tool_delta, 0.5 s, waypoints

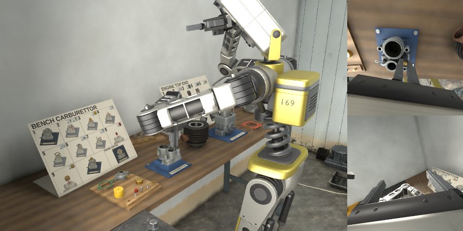R 96 60 1217, -80 7 -60, -59 15 80, 110. L -9 559 1241, 0 100 1, 80 0 60, 10. Base. Camera 1482, -1 33 95, 100 2 0

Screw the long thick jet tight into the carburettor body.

R500500500 L499500500500499631490 B500500500
